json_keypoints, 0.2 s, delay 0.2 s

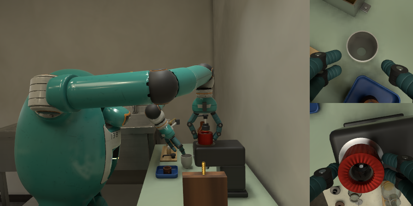R 487 -2 222, 0 2 -100, 99 -10 0, 54, tips 0 -36 145, 12 35 147, -12 35 147. L 384 205 98, 47 23 -85, 45 -89 0, 53, tips 0 36 145, 12 -34 146, -12 -35 147. Base. Camera 394 -868 460, -10 99 -12, 99 10 -6
{"right": {"points": [486.7, -4.3, 342.1, 449.6, 1.4, 222.2, 523.7, -6.1, 222.0], "thumb": [0.0, -36.3, 145.1], "index": [11.5, 35.2, 146.8], "middle": [-11.5, 35.2, 146.5]}, "left": {"points": [328.4, 177.0, 200.6, 400.8, 172.4, 98.3, 367.7, 237.4, 97.9], "thumb": [0.0, 35.6, 145.1], "index": [11.5, -34.2, 146.3], "middle": [-11.5, -34.7, 146.6]}, "base": [0.0, 0.0, 0.000]}

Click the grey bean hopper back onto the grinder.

{"right": {"points": [486.1, -4.2, 342.0, 462.4, 7.9, 222.0, 510.7, -12.6, 221.9], "thumb": [0.0, -1.8, 133.4], "index": [11.5, 8.9, 139.8], "middle": [-11.5, 8.9, 139.6]}, "left": {"points": [328.4, 177.0, 200.6, 400.9, 172.2, 98.3, 367.6, 237.7, 97.9], "thumb": [0.0, 35.8, 145.2], "index": [11.5, -34.3, 146.2], "middle": [-11.5, -35.3, 147.0]}, "base": [-0.1, -0.1, 0.000]}
